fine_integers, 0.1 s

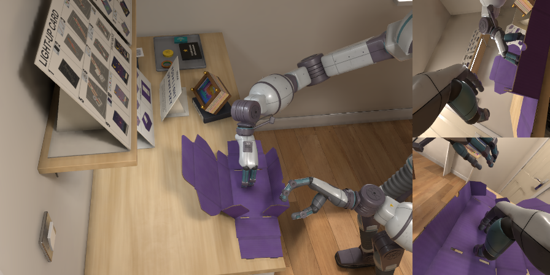R 659 -62 823, 0 0 -100, 16 99 0, 43, tips 21 26 153, 30 89 155, 6 91 154. L 570 167 936, 89 31 -33, -45 59 -67, 50, tips 21 -23 153, 30 -93 154, 6 -93 154. Base. Camera 945 945 2063, -9 -70 -71, -99 12 1
65923,-6240,82320,2512,31282,5,4333,2094,2627,15324,2985,8948,15451,592,9052,15437,57050,16678,93640,-10251,16229,-3066,4992,2136,-2274,15294,3020,-9274,15416,598,-9338,15442,0,0,0

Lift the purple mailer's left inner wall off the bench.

65866,-6319,81105,2526,31293,57,4414,2282,2577,15402,2985,9048,15451,584,9045,15483,59182,16938,92660,-11609,17304,-2678,5000,2141,-2268,15295,3023,-9276,15419,598,-9328,15490,6,-13,0
